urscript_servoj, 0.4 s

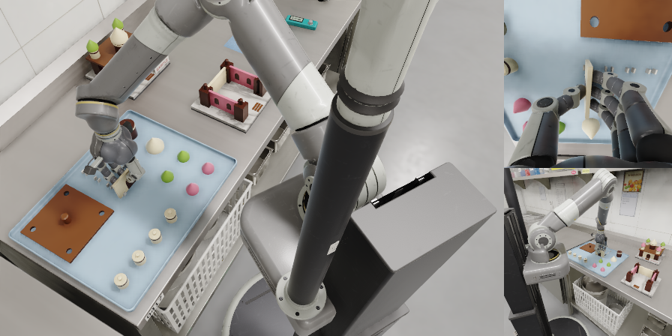R joints -5 52 43 103 -63 53 28, 493 338 57, 0 1 -100, 85 53 0, 3, tips 0 -14 176, 30 12 179, 0 12 178, -30 12 179. Torso joints 890. Base. Camera -227 360 1031, 49 -28 -83, -49 -87 1
servoj([-0.0921, 0.9132, 0.7505, 1.7925, -1.0967, 0.9202, 0.4855])
rq_move(250)
set_thumb([0.000, -0.014, 0.176])
set_index([0.030, 0.012, 0.179])
set_middle([0.000, 0.012, 0.178])
set_ring([-0.030, 0.012, 0.179])
set_torso([0.890])
set_base([0.000, 0.000, 0.0000])

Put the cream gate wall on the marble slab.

servoj([-0.0566, 0.8646, 0.7778, 1.8093, -1.0657, 0.9513, 0.4394])
rq_move(255)
set_thumb([0.000, 0.001, 0.170])
set_index([0.030, 0.003, 0.175])
set_middle([0.000, 0.005, 0.175])
set_ring([-0.030, 0.003, 0.175])
set_base([0.000, 0.000, 0.0004])
